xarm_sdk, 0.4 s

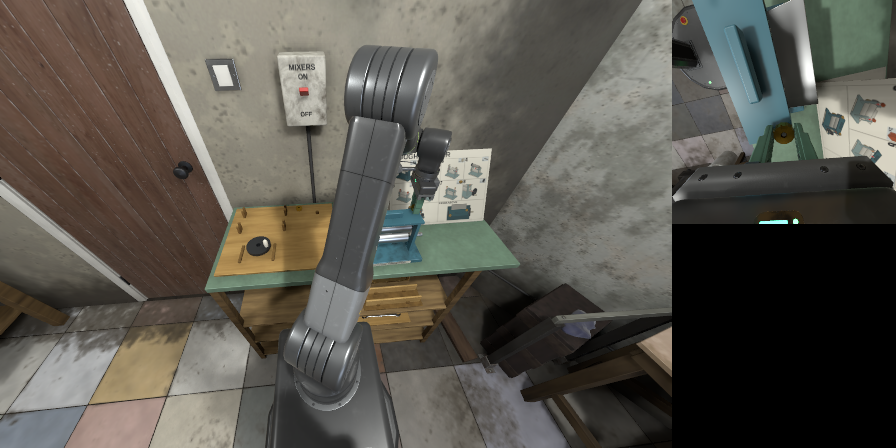R 471 -332 189, 0 0 -100, 99 -13 0, 28. Base. Head -5 44. Camera -87 -9 684, 71 -6 -70, -9 -100 0
arm.set_servo_cartesian([471.1, -331.9, 189.3, -180.0, 0.2, 82.7])
arm.set_gripper_position(215)
base.move(0.0, 0.0, 0.0)
head.move(-5.3, 44.4)

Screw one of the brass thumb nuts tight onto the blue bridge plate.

arm.set_servo_cartesian([471.3, -332.0, 190.2, -180.3, -0.1, 33.5])
arm.set_gripper_position(0)
